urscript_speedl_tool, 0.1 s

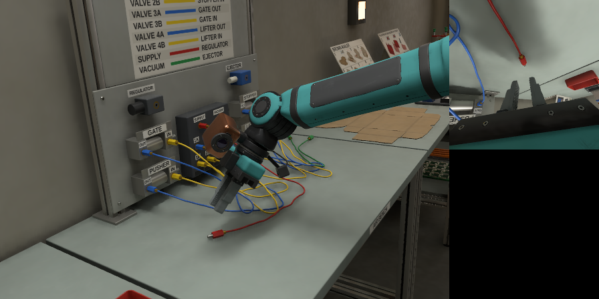R -42 397 837, -59 78 -20, 33 1 -94, 23. Camera 472, -2 31 95, 100 7 0

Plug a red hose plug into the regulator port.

speedl(in_tool([0.008, 0.004, 0.006, 0.00, 0.00, 0.00]), a=5)
rq_move(202)
